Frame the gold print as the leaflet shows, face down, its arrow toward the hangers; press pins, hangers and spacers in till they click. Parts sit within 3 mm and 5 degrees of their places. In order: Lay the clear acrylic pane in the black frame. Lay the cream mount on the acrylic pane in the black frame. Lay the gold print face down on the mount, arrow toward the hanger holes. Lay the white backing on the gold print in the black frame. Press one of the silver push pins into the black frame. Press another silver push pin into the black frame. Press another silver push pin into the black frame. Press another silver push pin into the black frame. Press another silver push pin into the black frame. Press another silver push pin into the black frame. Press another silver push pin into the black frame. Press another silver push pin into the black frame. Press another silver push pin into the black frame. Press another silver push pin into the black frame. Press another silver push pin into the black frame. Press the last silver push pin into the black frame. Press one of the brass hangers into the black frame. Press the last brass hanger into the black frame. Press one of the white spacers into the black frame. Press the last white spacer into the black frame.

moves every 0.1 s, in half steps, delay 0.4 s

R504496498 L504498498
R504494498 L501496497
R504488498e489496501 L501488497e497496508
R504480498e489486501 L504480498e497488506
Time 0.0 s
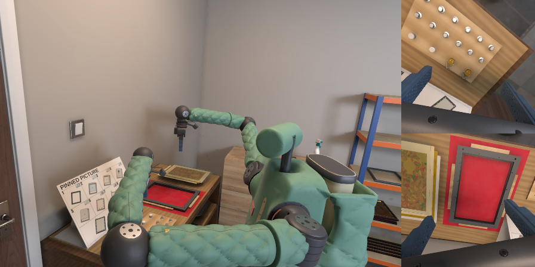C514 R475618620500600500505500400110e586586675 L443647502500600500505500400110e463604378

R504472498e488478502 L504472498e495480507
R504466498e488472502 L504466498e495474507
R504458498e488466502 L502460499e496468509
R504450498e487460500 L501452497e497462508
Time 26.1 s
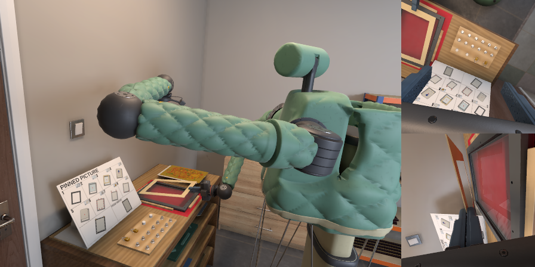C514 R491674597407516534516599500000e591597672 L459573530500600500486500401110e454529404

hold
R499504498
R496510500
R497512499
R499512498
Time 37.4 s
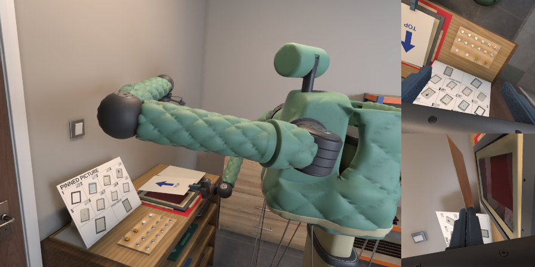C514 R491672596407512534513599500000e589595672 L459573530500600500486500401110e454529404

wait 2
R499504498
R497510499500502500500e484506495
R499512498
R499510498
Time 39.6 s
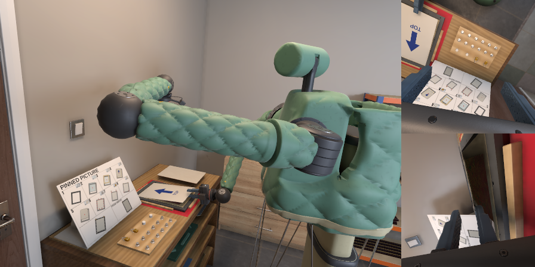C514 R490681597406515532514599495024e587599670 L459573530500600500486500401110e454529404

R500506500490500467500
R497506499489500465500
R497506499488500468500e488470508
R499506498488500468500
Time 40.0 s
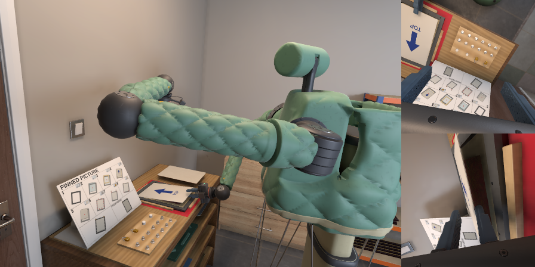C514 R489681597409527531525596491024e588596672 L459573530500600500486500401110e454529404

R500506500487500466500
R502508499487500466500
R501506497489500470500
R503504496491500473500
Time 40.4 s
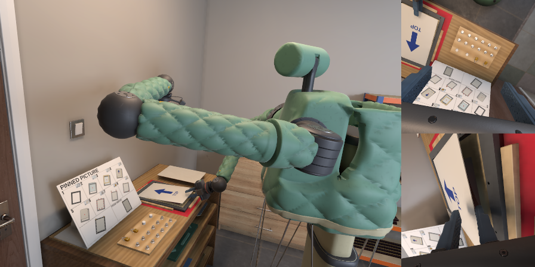C514 R489684597419551528548586483024e588590674 L459573530500600500486500401110e454529404

R511500494494500485500
R519494493
R527486491
R528476488502500499500
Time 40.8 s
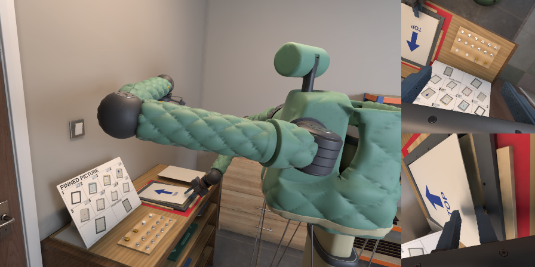C514 R489686597434572522568570476024e587584675 L459573530500600500486500401110e454529404

R524476490
R516480492
R509488495
hold
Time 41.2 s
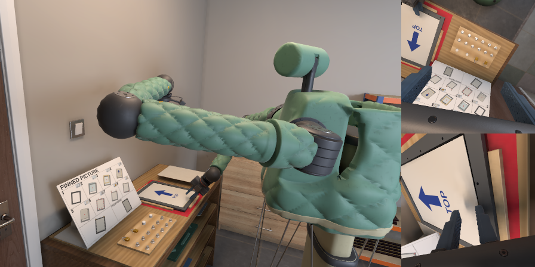C514 R492685596439577520572564474024e588583676 L459573530500600500486500401110e454529404

hold
hold
R506496512501500502500
R514494531502500508500
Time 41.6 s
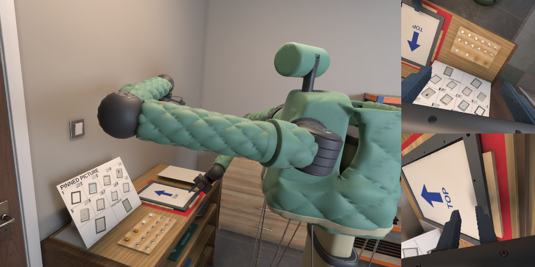C514 R496681595439577521572564474024e590581676 L459572529500600500486500401110e454529404

R523494558505500513500
R533494585507500519500
R540492603509500522500
R543492613508500525500
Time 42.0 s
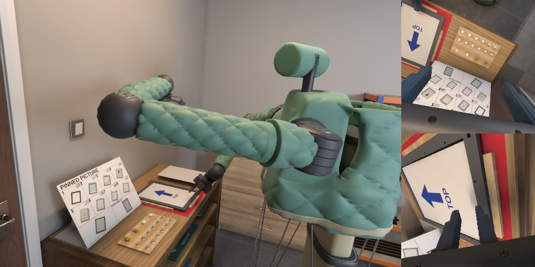C514 R496681596439577521572564474024e591580677 L459573530500600500486500401110e454529404

R541490614508500525500
R540490612510500524500
R541492614510502524500
R540492612510502524500
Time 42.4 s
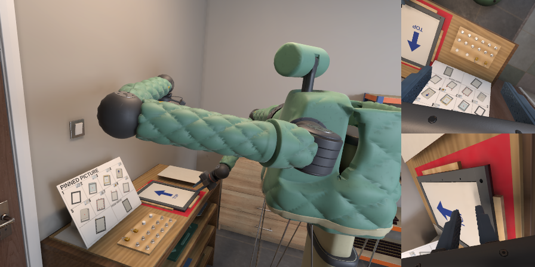C514 R502680614430567524563574478024e606570679 L459572530500600500486500401110e454529404

R540492608509500522500
R536492596508500520500
R528492567506500515500
R517494536503502510500
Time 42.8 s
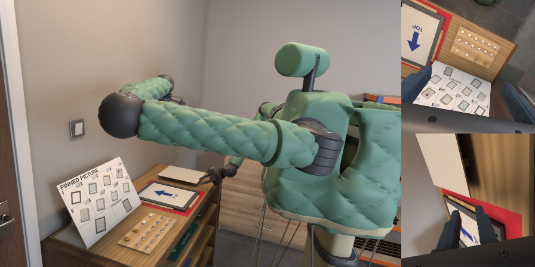C514 R511679640419551529548586483024e619558680 L459573529500600500486500401110e454529403

R507494514503502505500
R502496504
hold
R502496499
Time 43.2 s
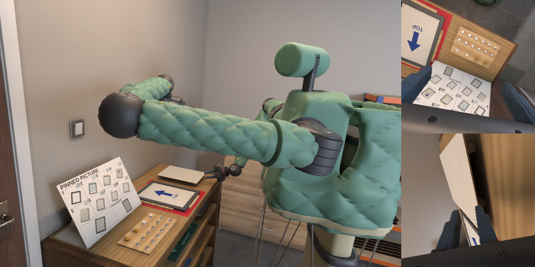C514 R518678660412537531534593488024e624551679 L459573530500600500486500401110e454529403

hold
hold
R496506500
R488516502
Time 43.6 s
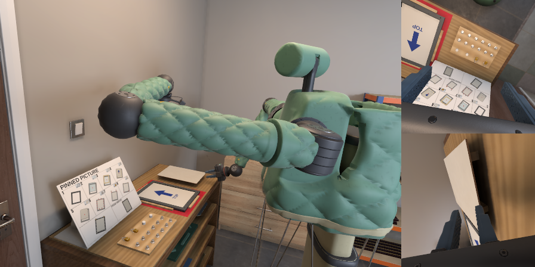C514 R519678663412534532532594488024e624551679 L459573529500600500486500401110e454529403

R478526505
R475530508
R475524508
R477514507
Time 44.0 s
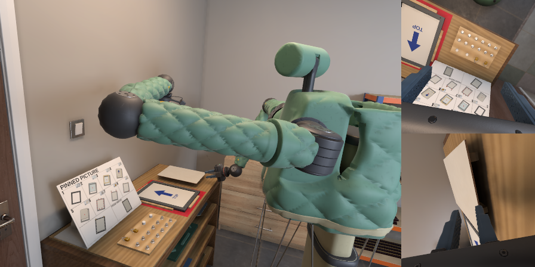C514 R518679663412534532532594488024e624552679 L459572530500600500486500401110e454529403

R479506507
R482504505500500500476
hold
R499498498
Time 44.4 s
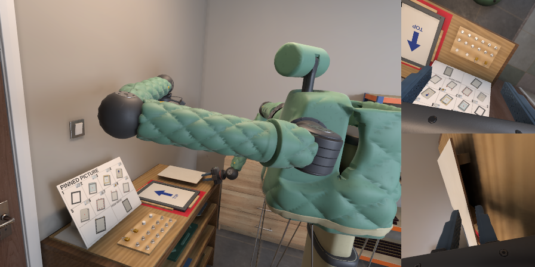C514 R512686665412534532532594488024e620558680 L459573530500600500486500401110e454529403

hold
hold
hold
R502496499499500498500
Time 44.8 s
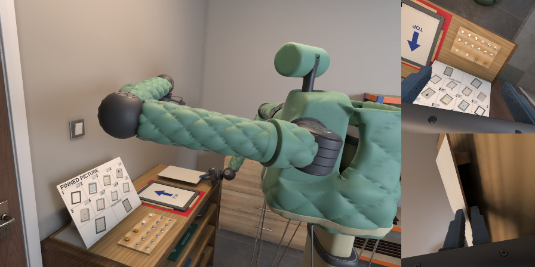C514 R509687666412534532532594488007e618561680 L459572530500600500486500401110e454529403

R501486497502500504500
R501474497503500510500
R498460496507500517500
R496446493510500524500
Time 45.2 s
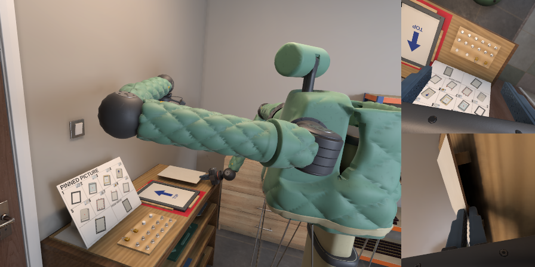C514 R509687666411533532531595489006e617561680 L459573530500600500486500401110e454529403

R492446472507500523500
R486456447506498515500
R481466424505498509500
R479478407e466532500
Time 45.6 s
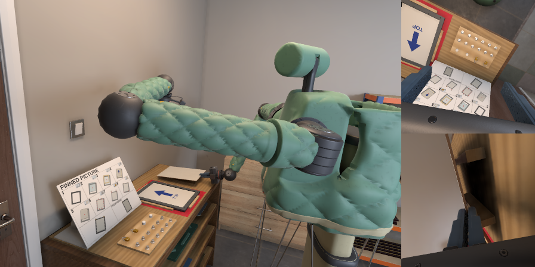C514 R508680666408520533519598493003e618561680 L459573530500600500486500401110e454529403

R480488396
R477488381
R479492380
R480494388
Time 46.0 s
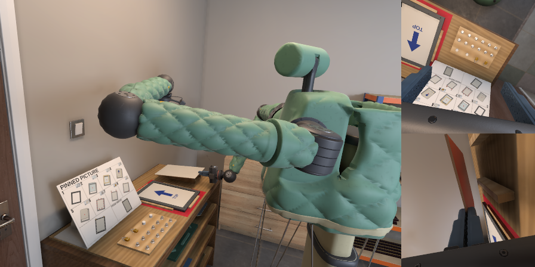C514 R505673654406510533510599497002e616563679 L459573530500600500486500401110e454529403

R481494393500500500500
R480494396e441560486
R480498409502498499500e443554485
R480504422504498498500e446552483
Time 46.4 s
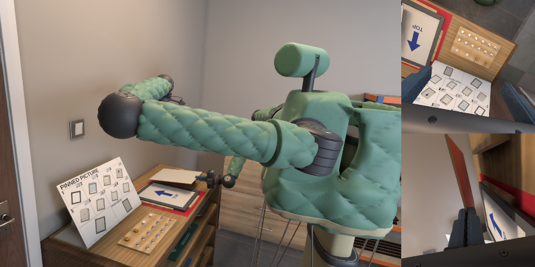C514 R500671630406510534510599497002e607573679 L459573529500600500486500401110e454529403

R481510433505498497500
R482510439504500495500
R488506455504500495500
R492502472
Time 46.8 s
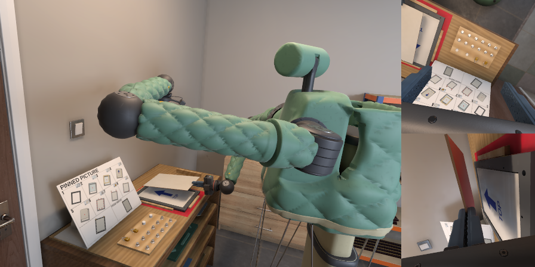C514 R495672609407512534512599497002e596585676 L459573530500600500486500401110e454529404

R496500484
hold
hold
hold
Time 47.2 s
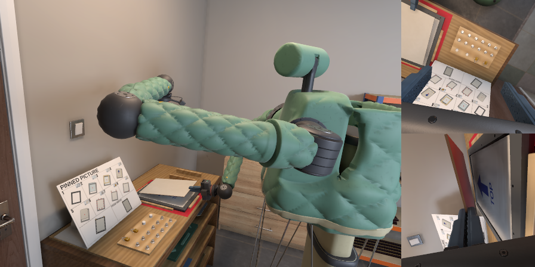C514 R492674598407515534516599500002e588594672 L459573530500600500486500401110e454529404

R501502497
R499510498
R499512498503500501500
R501510497
R502508499501500502500
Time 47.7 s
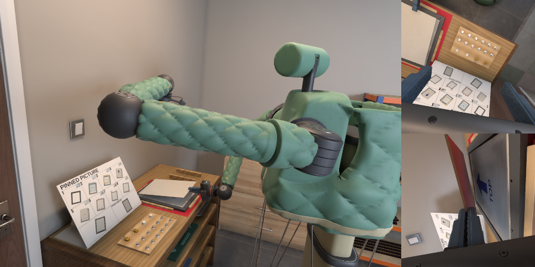C514 R491674596407515534516599500002e587596672 L459572530500600500486500401110e454529404

R500504500
R499502498501496502500
R499498498
R500498500500496500500
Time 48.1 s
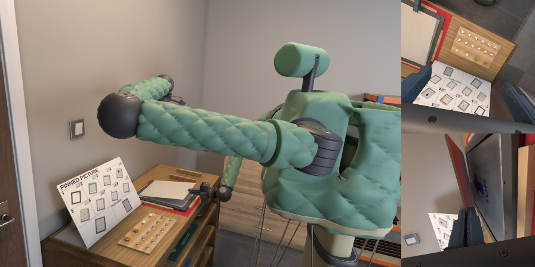C514 R491678596407515534516599501002e586598671 L459573530500600500486500401110e454529404

R499498498498498501500
R500502496495500503500
R500506496490500503522
R499504498
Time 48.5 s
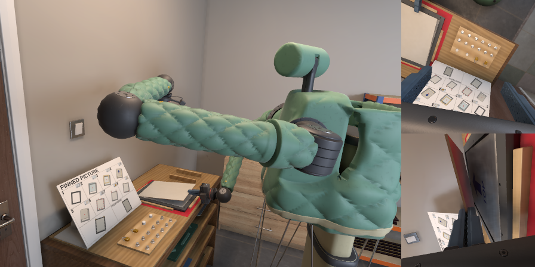C514 R491679597406514532515599501002e586598671 L459573530500600500486500401110e454529404

R501500497498498501500
hold
R502496499
R502498499496500493500
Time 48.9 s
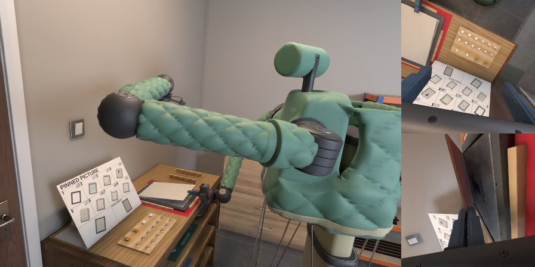C514 R490680597406514532514599497002e586599671 L459573530500600500486500401110e454529404

R499500498494500485500e494482505
R497502499493500477500
R497504499489500470500
R499508498488500468500
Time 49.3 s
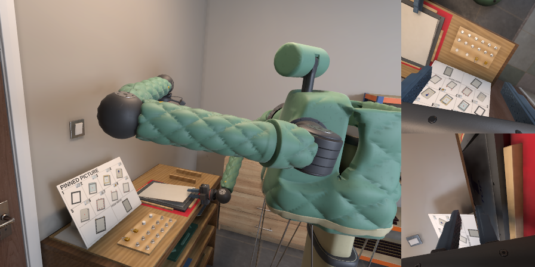C514 R490680597406514532513599496024e586599671 L459573530500600500486500401110e454529404

R499506498487500466500
R499506498489500465500
R499506498490500467500
R500506500488500468500
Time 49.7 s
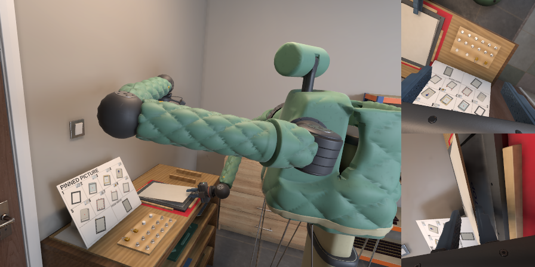C514 R490682597410532530530595490024e587594672 L459573530500600500486500401110e454529404

R498506501488500468500
R499506498489500470500e482476505
R503504496491500473500
R511500494494500485500
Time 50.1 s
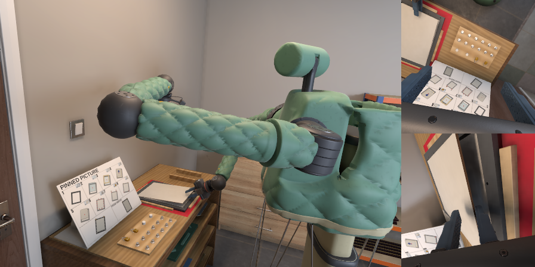C514 R489684597421556527553583482024e587588674 L459573530500600500486500401110e454529404

R519494493
R525484492
R526476489
R524478490
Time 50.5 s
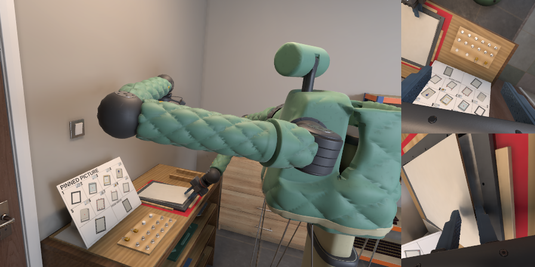C514 R489686597436574521570567475024e586582676 L459573530500600500486500401110e454528404

R518480491
R509488495
hold
hold
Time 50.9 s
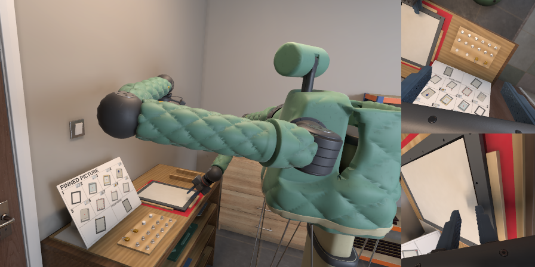C514 R493683596438576520571565474024e588581676 L459572530500600500486500401110e454528404

hold
R498492488495510496500
R493486474490522494500
R481480454482540491500
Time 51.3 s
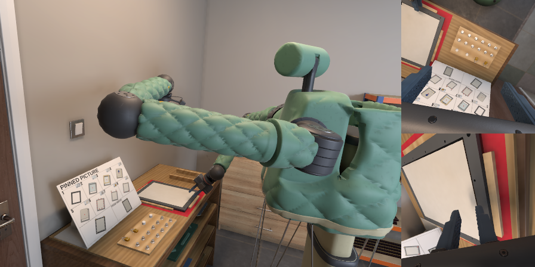C514 R496681595438576520571565475024e590580677 L459573529500600500486500401110e454529404

R473476435473558487500e407546472
R467478423468568483500e389552460
R462486414467572483500e390558453
R461500403467574483500
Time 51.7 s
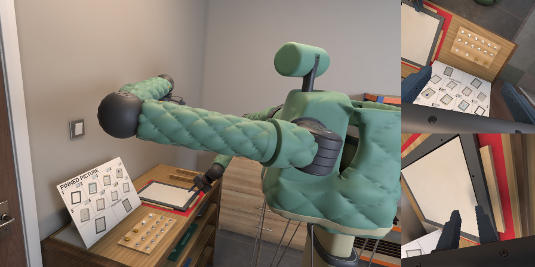C514 R495680592441578522571562467024e586581676 L459572530500600500486500401110e454528404

R463510402467572483503
R461516399467570483500
R457518396467570483500e425572429
R460516401469568484500e438564433
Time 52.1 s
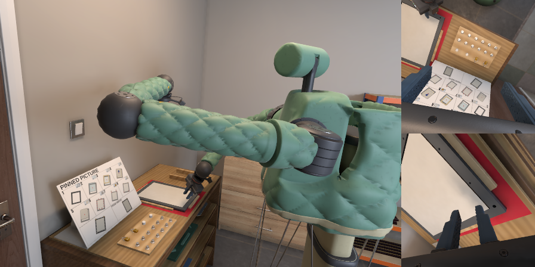C514 R487676576464589526549542424024e565593668 L459573529500600500486500401110e454529404

R462514409472562485500e454558441
R473510431479546490500
R486506460487526496500
R494500480493512499500
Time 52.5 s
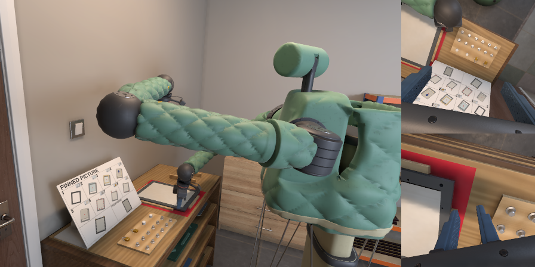C514 R478680554489598515503516401027e547609653 L459573530500600500486500401110e454528404

hold
R501498497500502500500
hold
hold
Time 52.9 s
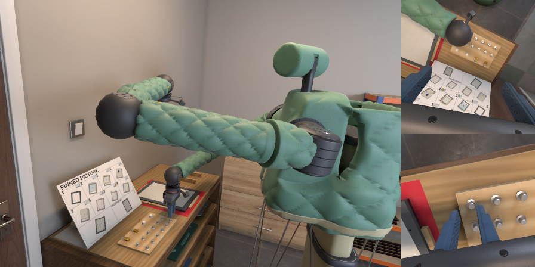C514 R472683539500600501468501405027e541619644 L459573529500600500486500401110e454528404

hold
hold
hold
R502496499
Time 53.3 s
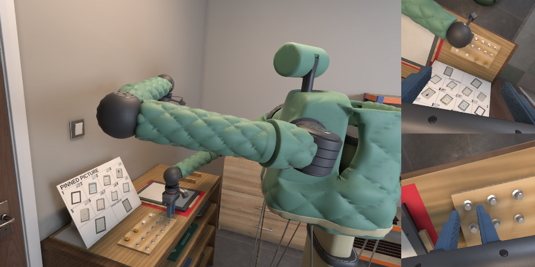C514 R471683538500600500466500406027e540620643 L459572530500600500486500401110e454528404

hold
hold
R502498499
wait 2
R502504499
R502514499
R504522498
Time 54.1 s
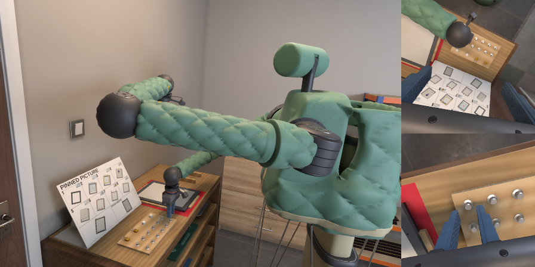C514 R471683539500600500466500406027e540619643 L459573530500600500486500401110e454528404

R502526499
R502524499
R502518499501498502473
hold
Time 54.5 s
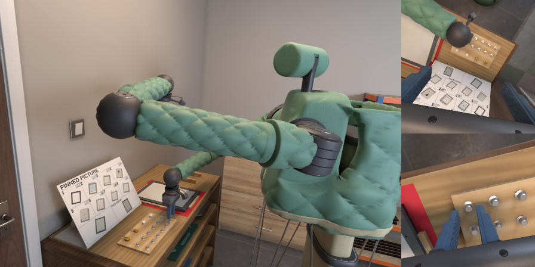C514 R471686539500600500466500406027e541620643 L459573530500600500486500401110e454528404

R503500496500500500500
hold
R502494499
R502484499
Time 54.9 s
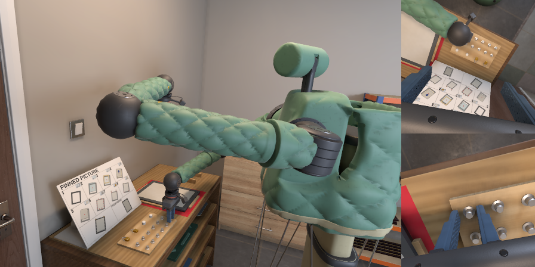C514 R471691539500600500467500406021e542622642 L459573530500600500486500401110e454528404

R500468500
R495450512
R486442530
R468458564e504460529
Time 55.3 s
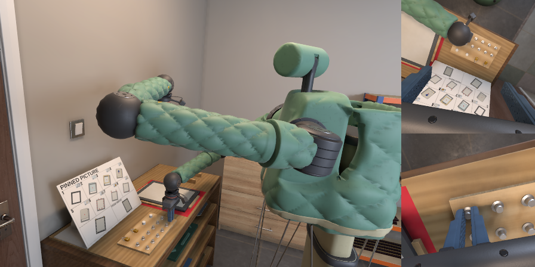C514 R471690539500600500467500406010e542622642 L459573530500600500486500401110e454528404

R453486592e513458534
R443498608
R443500613
R443500613
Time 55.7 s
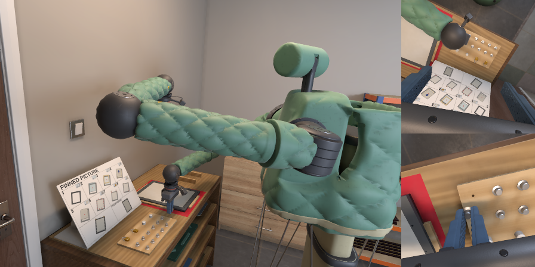C514 R469680544500600500467500406010e542618645 L459573530500600500486500401110e454528404

R444498610
R443498613e503476514
R443498615e496478509
R444498610e493484504
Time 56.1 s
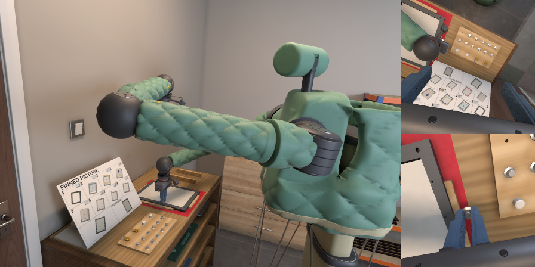C514 R456681569500600500467500406010e547609653 L459573530500600500486500401110e454528404

R444498614e488488499
R443498613e481492494
R443498608e475496491
R451498597
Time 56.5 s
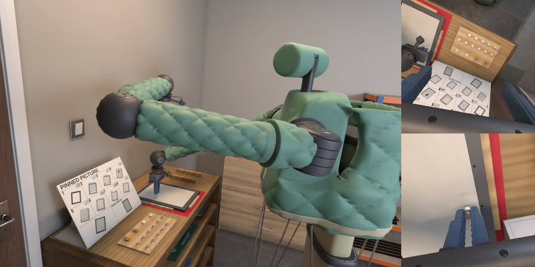C514 R443681594500600500467500406010e550603658 L459573529500600500486500401110e454528404

R459498582
R470496556
R484496531
R494496514
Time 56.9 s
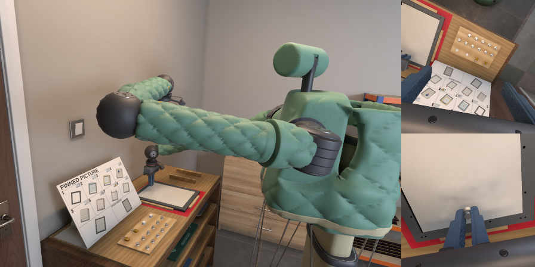C514 R430682619500600500466500406010e548600659 L459573530500600500486500401110e454528404

hold
R502496499
hold
hold
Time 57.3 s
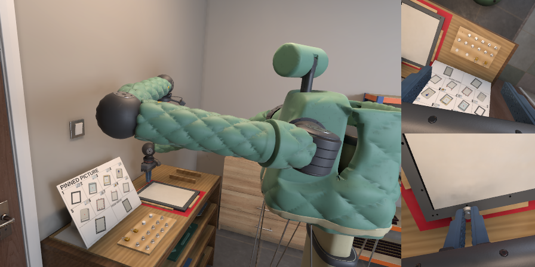C514 R424682631500600500467500406010e546599658 L459573530500600500486500401110e454528404

R501496497
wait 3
R503494496
hold
R501496497
hold
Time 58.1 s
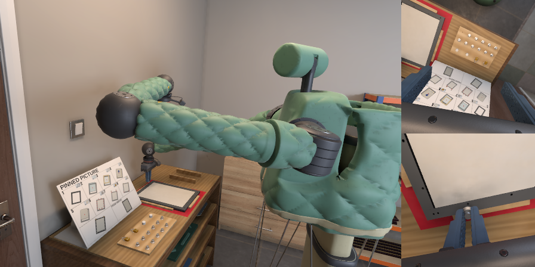C514 R424682631500600500467500406010e546599658 L459573530500600500486500401110e454528404

hold
R504506498
R504516498
R502522499
R502524499
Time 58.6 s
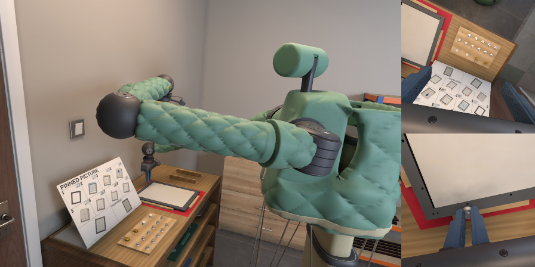C514 R424682631500600500467500406010e546599658 L459573530500600500486500401110e454528404

R504524498
R504522495
R505520497
R507524496
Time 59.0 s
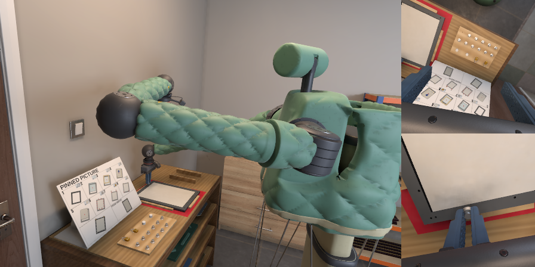C514 R424686631500600500466500406010e545601657 L459573530500600500486500401110e454528404

R507520496
hold
hold
R505506497
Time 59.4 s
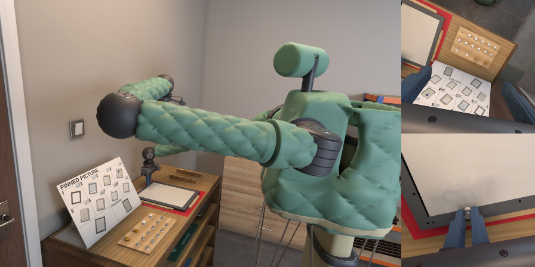C514 R424690631499600500466500406010e545602656 L459572529500600500486500401110e454528404

R503496496499500498515e481500490
R503494496
hold
hold
